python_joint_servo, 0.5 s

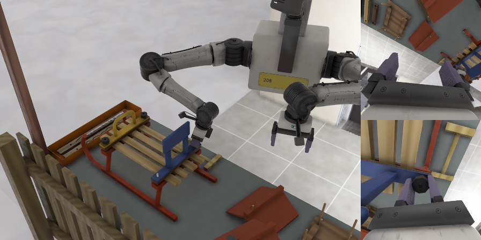R joints 87 63 -113 133 -113 89 -16, 350 -317 208, 0 -28 -96, -100 -1 0, 32. L joints 110 16 -95 70 108 -98 54, 599 63 505, 0 0 -100, 0 -100 0, 94. Torso joints 402. Base. Camera 1547 22 1298, -75 -26 -62, -31 95 -2
right.servo_j([1.524, 1.103, -1.967, 2.329, -1.976, 1.545, -0.284])
right.gripper.move(0.032)
left.servo_j([1.925, 0.276, -1.654, 1.214, 1.886, -1.702, 0.946])
left.gripper.move(0.094)
torso.move(0.402)
base.move(0.000, 0.000, 0.000)

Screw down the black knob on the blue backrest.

right.servo_j([1.521, 1.104, -1.967, 2.329, -1.987, 1.540, -0.289])
right.gripper.move(0.044)
